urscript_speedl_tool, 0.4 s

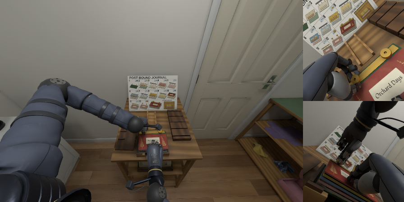R -4 554 283, -3 69 72, -2 -72 69, 0, tips 12 49 121, 21 49 125, 3 53 127, -13 46 121, -28 49 109. L -45 545 374, -1 100 -1, -11 -1 -99, 15, tips 16 -31 124, 25 -61 126, 5 -61 125, -10 -40 61, -21 -40 55. Base. Camera 631, 0 63 78, 100 0 0

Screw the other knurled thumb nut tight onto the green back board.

speedl(in_tool([0.000, 0.000, 0.000, 0.00, 0.00, 0.00]), a=5) # right
rq_move(255) # right
set_thumb([0.000, 0.000, 0.000]) # right
set_index([0.000, 0.000, 0.000]) # right
set_middle([0.000, 0.000, 0.000]) # right
set_ring([0.000, 0.000, 0.000]) # right
set_little([0.000, 0.000, 0.000]) # right
speedl(in_tool([0.000, 0.003, 0.002, 0.01, 0.00, 1.99]), a=5) # left
rq_move(255) # left
set_thumb([0.000, 0.000, 0.000]) # left
set_index([0.000, 0.000, 0.000]) # left
set_middle([0.000, 0.000, 0.000]) # left
set_ring([0.000, -0.002, -0.006]) # left
set_little([-0.001, -0.002, -0.006]) # left
set_base([0.000, 0.000, 0.000])
